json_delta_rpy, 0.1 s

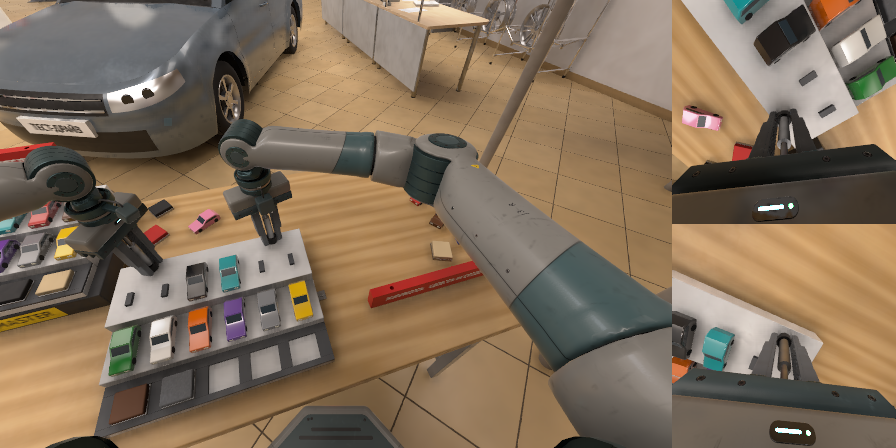R 549 164 83, 0 0 -100, 54 -84 0, 25. L 466 429 83, 0 -1 -100, -99 15 0, 25. Base. Head 0 48. Camera 134 2 596, 67 0 -75, 0 -100 0

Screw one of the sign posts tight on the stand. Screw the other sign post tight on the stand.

{"right": {"rotation": {"roll": 0.0, "pitch": 0.0, "yaw": -11.5}, "grip": 0.00}, "left": {"position": {"x": 0.4, "y": 0.1, "z": -0.1}, "rotation": {"roll": 0.0, "pitch": -0.3, "yaw": -11.7}, "grip": 0.00}}
